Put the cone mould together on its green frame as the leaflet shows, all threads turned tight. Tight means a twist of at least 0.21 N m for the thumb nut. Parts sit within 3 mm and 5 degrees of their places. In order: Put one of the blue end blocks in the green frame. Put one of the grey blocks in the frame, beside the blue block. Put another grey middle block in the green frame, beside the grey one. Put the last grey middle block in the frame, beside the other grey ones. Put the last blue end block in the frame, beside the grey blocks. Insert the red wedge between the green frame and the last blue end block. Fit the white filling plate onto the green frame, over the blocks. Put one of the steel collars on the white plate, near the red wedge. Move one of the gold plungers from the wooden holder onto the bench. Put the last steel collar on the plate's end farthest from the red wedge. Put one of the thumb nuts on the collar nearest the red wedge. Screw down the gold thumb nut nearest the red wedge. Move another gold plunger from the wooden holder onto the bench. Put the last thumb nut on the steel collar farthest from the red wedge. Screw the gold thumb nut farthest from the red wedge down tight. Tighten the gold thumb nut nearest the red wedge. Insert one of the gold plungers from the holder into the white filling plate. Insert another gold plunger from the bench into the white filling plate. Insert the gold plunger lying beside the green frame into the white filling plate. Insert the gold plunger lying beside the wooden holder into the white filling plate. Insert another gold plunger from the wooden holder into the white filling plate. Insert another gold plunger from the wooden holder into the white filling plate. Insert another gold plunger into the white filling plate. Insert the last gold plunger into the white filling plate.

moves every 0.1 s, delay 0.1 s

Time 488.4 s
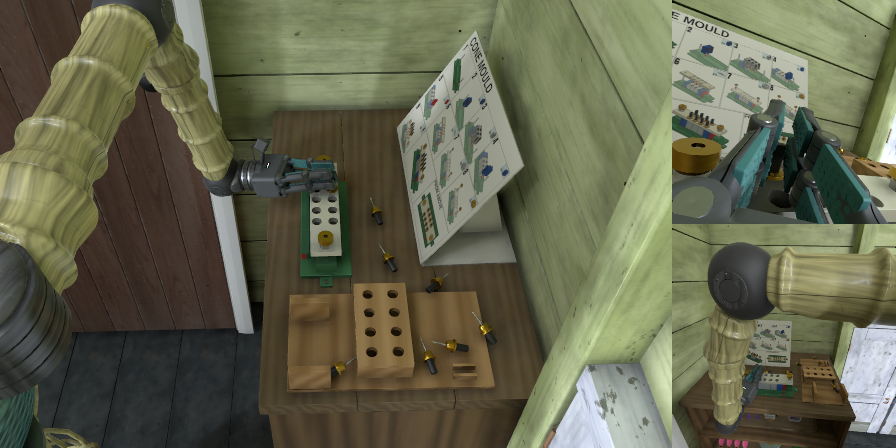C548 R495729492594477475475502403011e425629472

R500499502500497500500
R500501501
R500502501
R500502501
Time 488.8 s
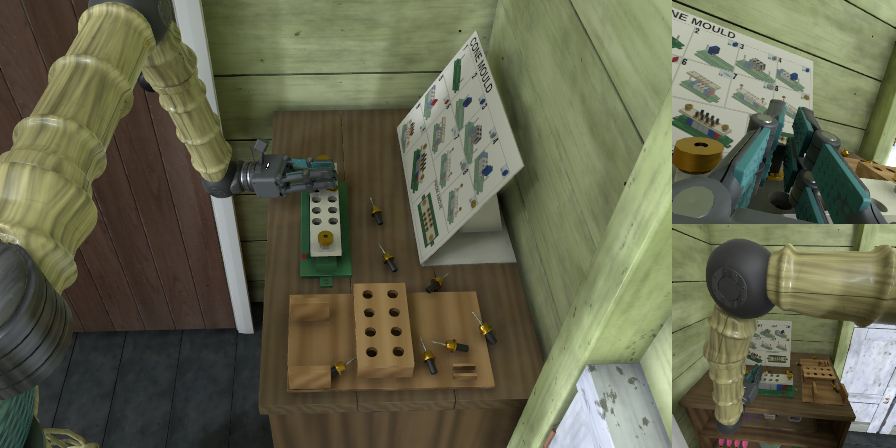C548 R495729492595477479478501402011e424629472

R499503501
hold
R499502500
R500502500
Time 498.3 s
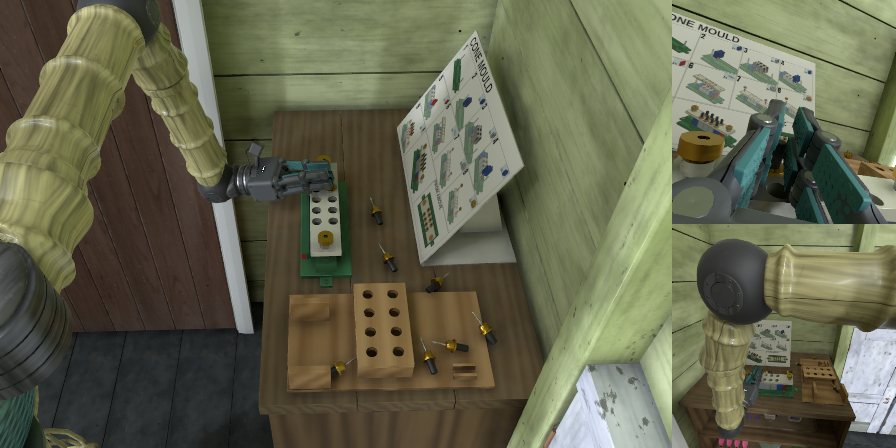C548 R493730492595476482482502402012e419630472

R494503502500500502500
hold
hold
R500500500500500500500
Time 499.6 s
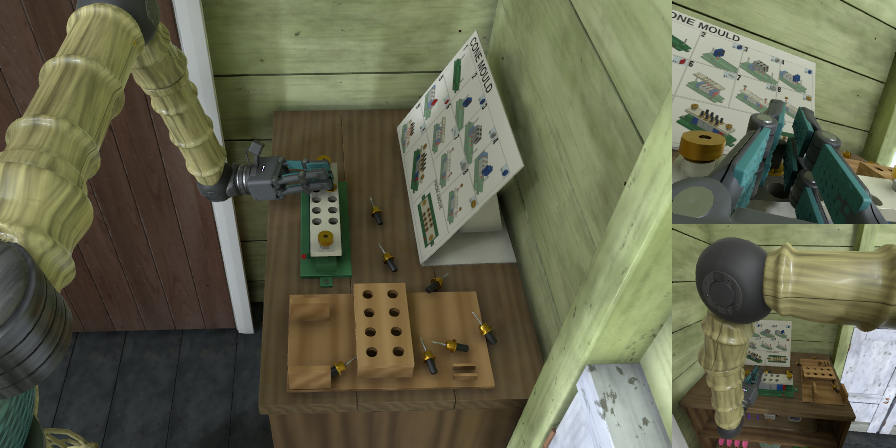C548 R493730492595476482481501402011e419629472

hold
hold
hold
R492501501501500501500e504499500
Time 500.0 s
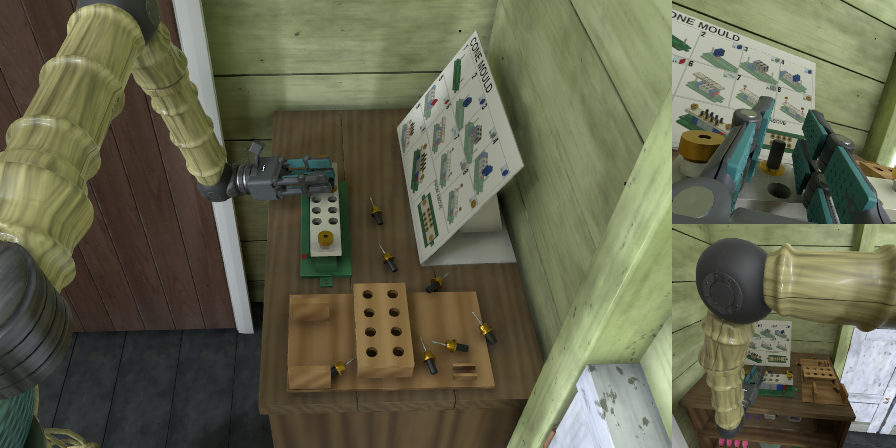C548 R493730492595476482481501402030e419629472

R482503503e509497499
R479500503502499505500e508488499
R481494500504498509500e504473498
R492482494509498516500e520448493
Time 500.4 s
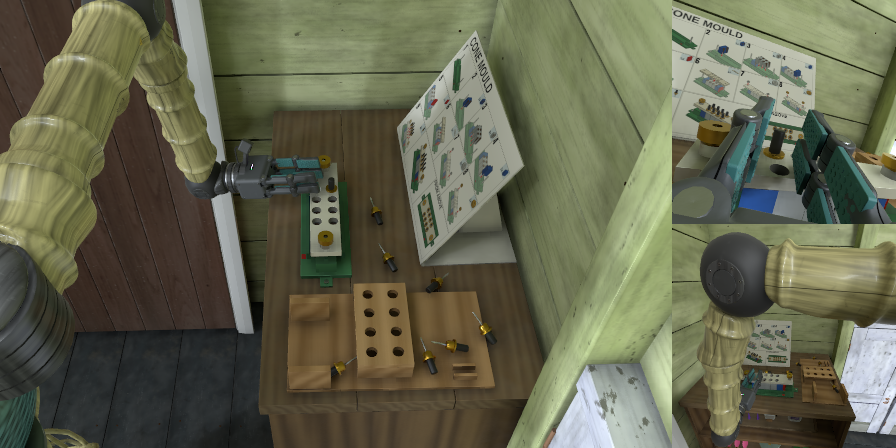C548 R486730494597482482482502402030e421627472

R504475487513498522500e537428485
R517470482516499526500e547416475
R526473477519500529500e557414464
R530479475520502530500e557421457
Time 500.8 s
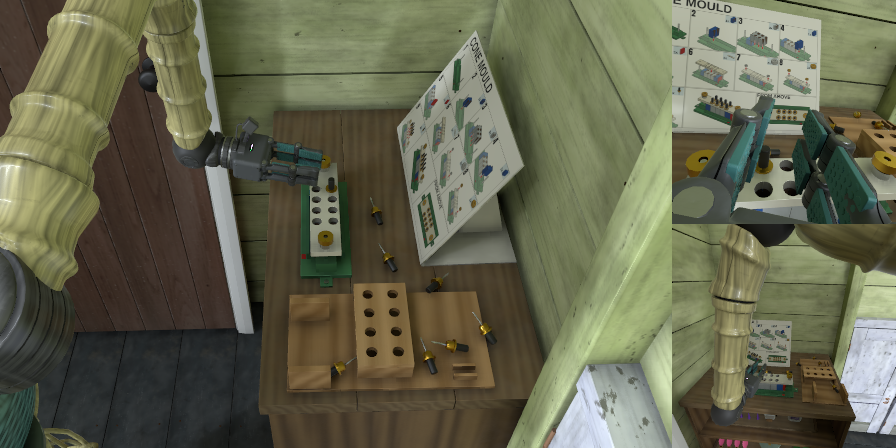C548 R489720488597517485483517403030e434600466

R531487475519504529500e537432459
R530494476518506528500e532445460
R527501478517508526500
R526506479515508525500
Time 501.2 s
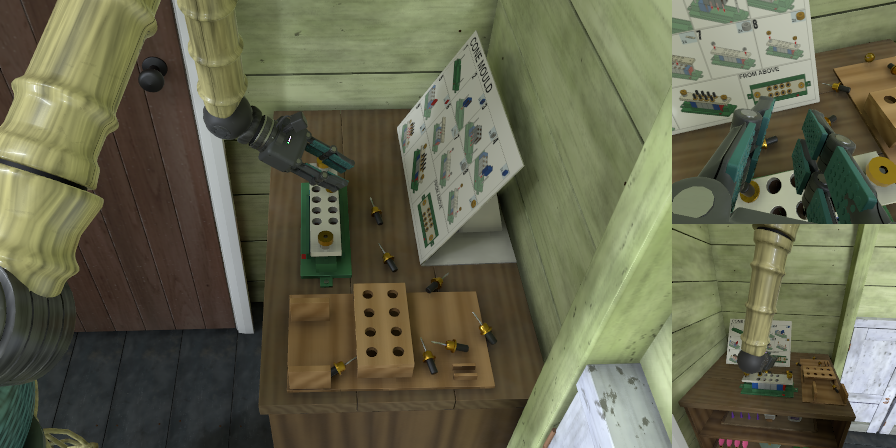C548 R502715477581558491466534413030e452570448

R527511481514509525500
R524514483513510524500e574494445
R520516485512510524500
R518518486511511524500
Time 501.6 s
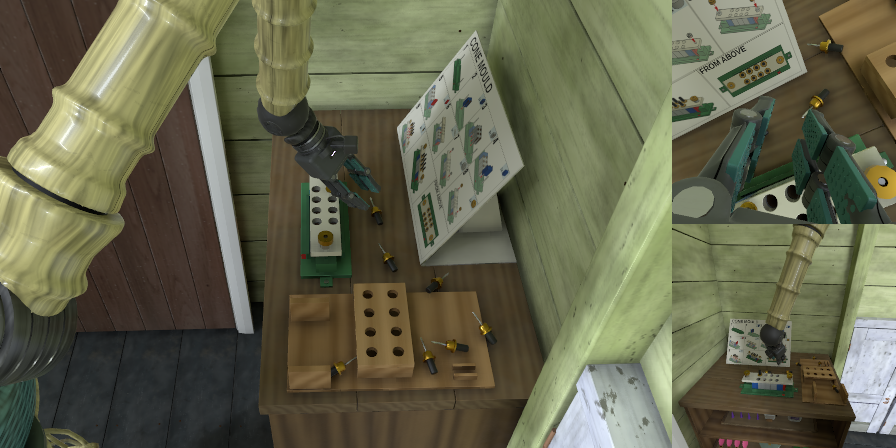C548 R512721469554584497442535427030e481562426

R518520487509511524500e555513453
R517521487508511524500e544514461
R515521489507511523500e542520462
R513520491506511522500e547529456
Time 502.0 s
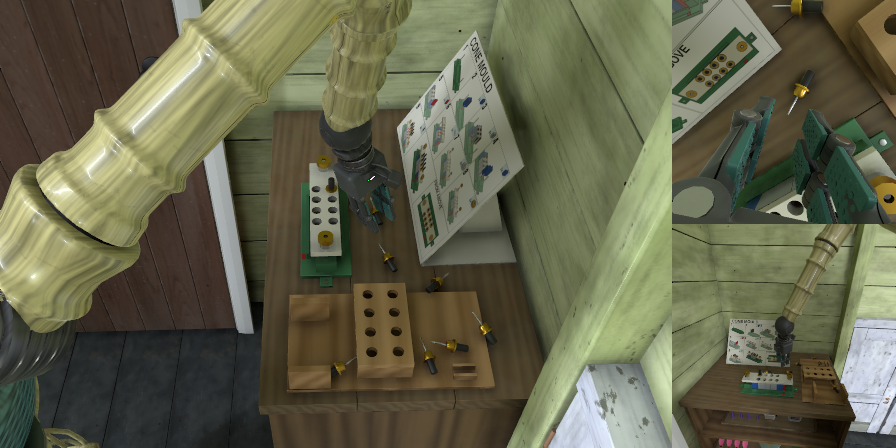C548 R519730464522597504421520442030e504567406

R511518492504510520500e548537452
R509514493503507516500
R506511495502504511500
hold
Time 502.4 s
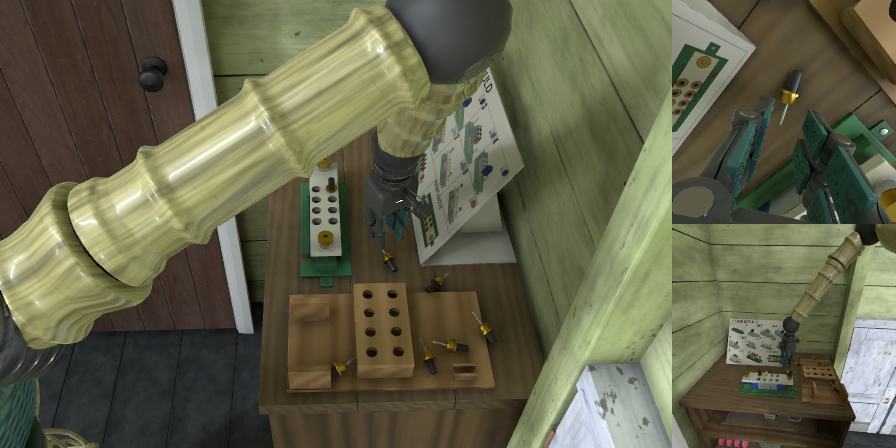C548 R524737460496600509411501454030e523581387

hold
R497498501500500500500
hold
hold
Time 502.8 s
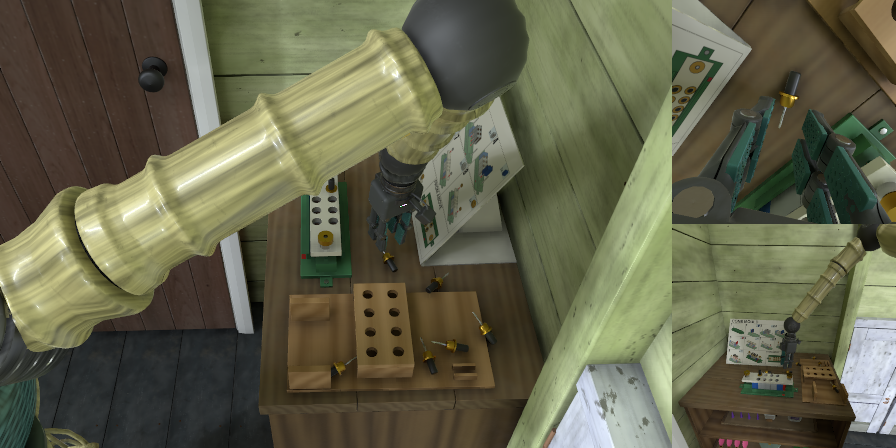C548 R524738460494599510411499454030e527585382

R500500501
R500501501500500500495
R501502497
R503505491
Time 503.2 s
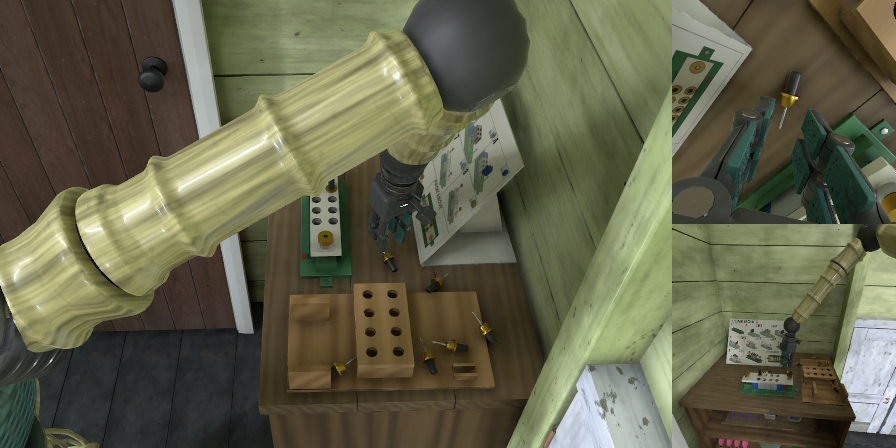C548 R524738460494599510411499454025e527586382

R508509482
R513514473500501499500
R512518475
R507520484
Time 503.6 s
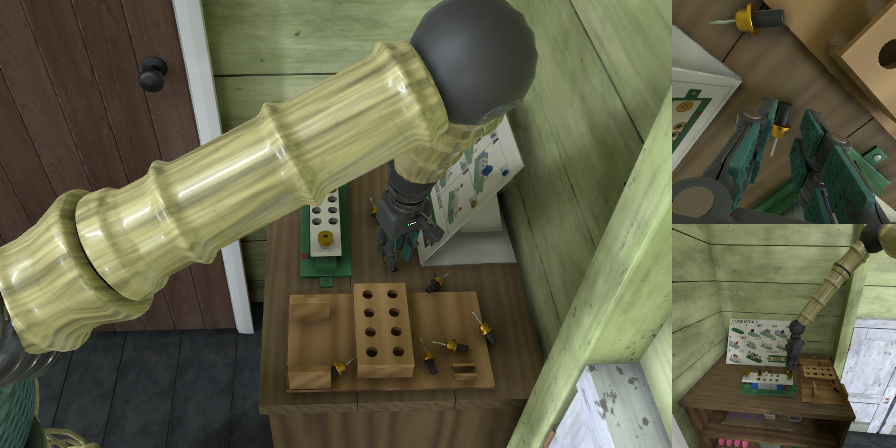C548 R528743452495599510411499455025e529587379

R502520494
R500519498e502513509
R499515500e502511507
R499510500
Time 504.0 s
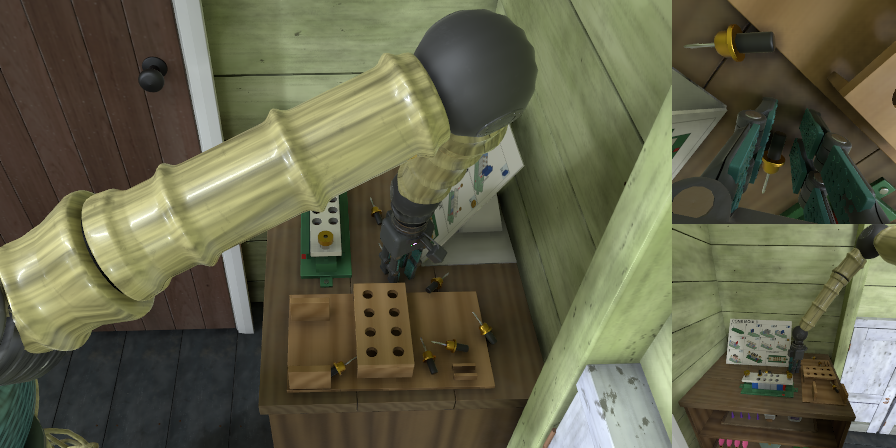C548 R529752449495599509411499455025e530592380

hold
hold
R498505501
hold
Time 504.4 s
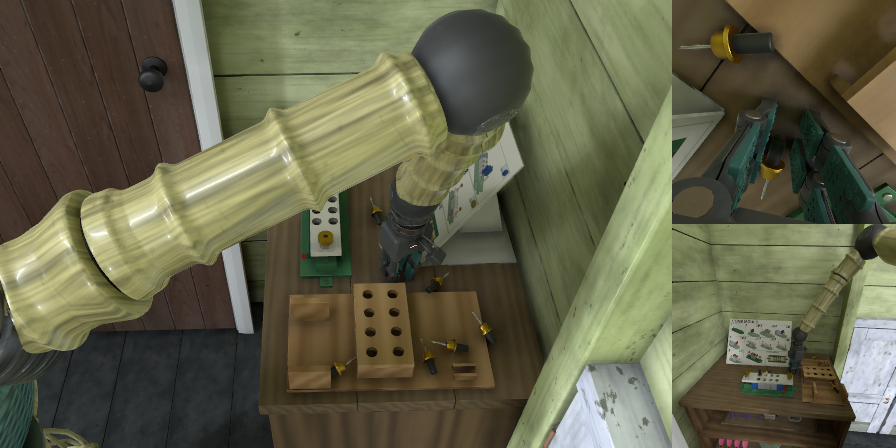C548 R530752449496599509411500455024e530593382

R498504501500500501490
R499504501501500501490
R498504501501500501484
hold
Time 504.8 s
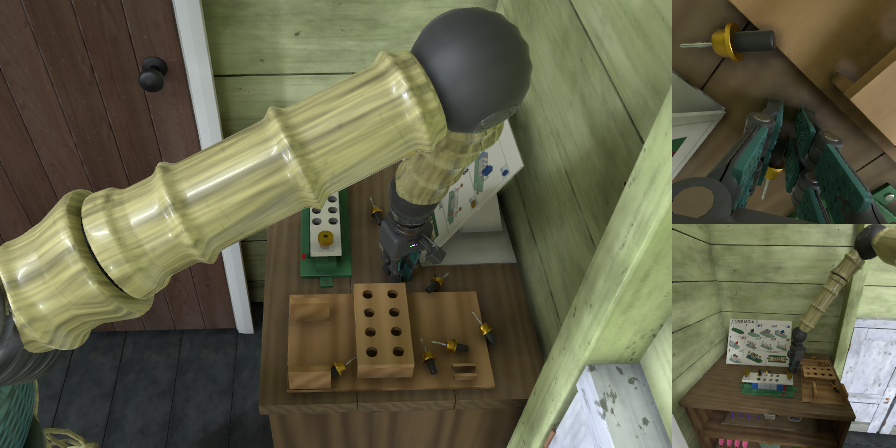C548 R529752449496600509411500455014e530593383

R499504500
R500504499
hold
R500498498
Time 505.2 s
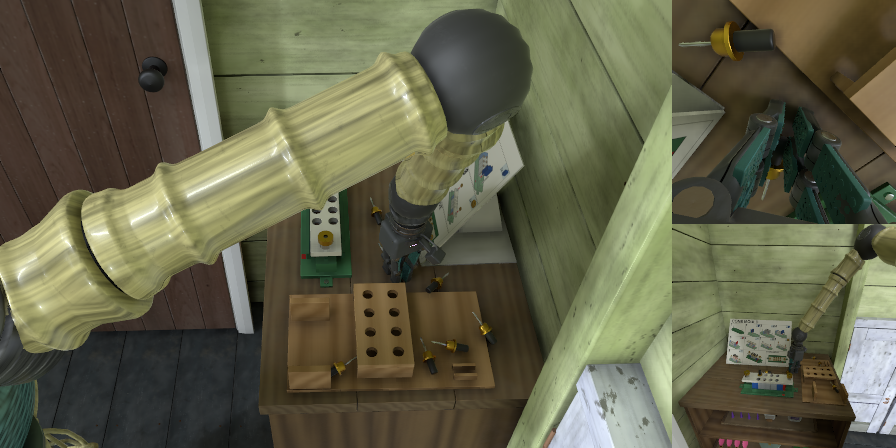C548 R529753449495599509411500455012e530593382

R500490498
R499479500502496495500e489476503
R496470503503491488500e473457522
R493471506503490485500e462453538
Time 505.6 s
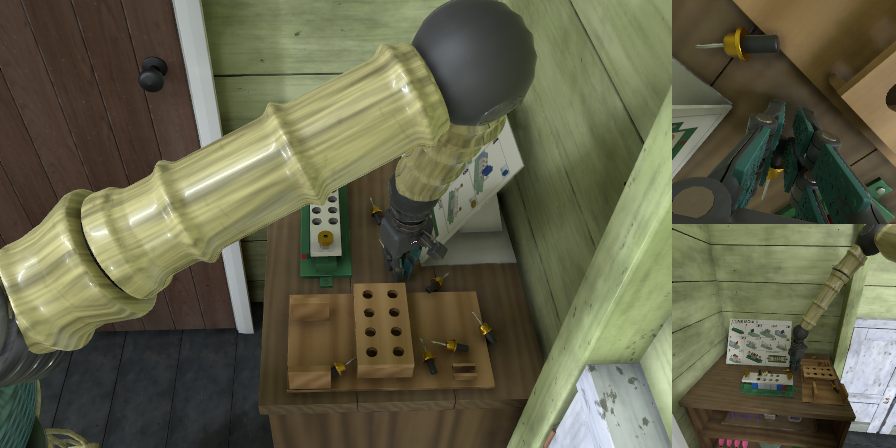C548 R530747449499599511413505452012e529589381

R490479508502490486500e462463541
R489486508501491488500e474479528
R490488507501492488500e492492506
R495489505502492488500e504499491
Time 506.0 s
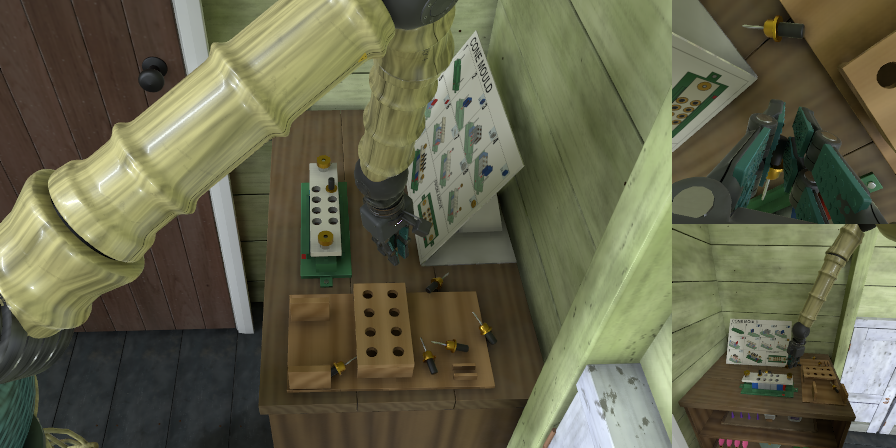C548 R526738452518597515423523440012e514573396

R494489508503490486500e507503490
R485483517501485478500e499502504
R475475526500482470500e484499527
R470473528498481467500
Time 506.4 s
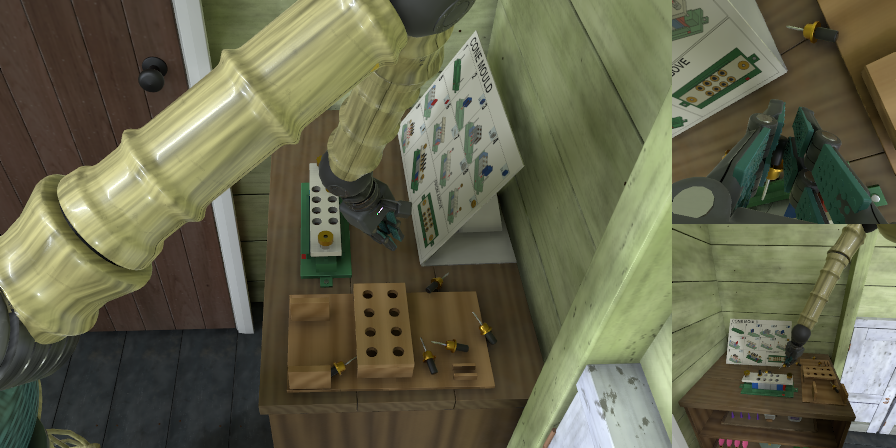C548 R522733457539589521444542428012e515573395

R469476526496483467500e455498561
R471480523494486468500e461508556
R476483521493488470500e459512554
R481486518492490471500e446511559
